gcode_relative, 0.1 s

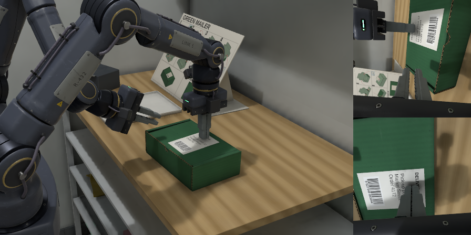R 570 -111 886, 0 0 -100, 100 9 0, 0. L 453 -48 930, 88 7 -47, -47 -4 -88, 8. Base. Camera 17 -1002 1411, 42 80 -42, 89 -46 0

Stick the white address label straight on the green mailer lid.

T1 G91 G1 X-10.6 Y-0.3 Z1.7 A0.0 B0.0 C0.0 S28.0
T2 G91 G1 X-1.6 Y17.8 Z6.3 A0.0 B0.0 C0.0 S9.2
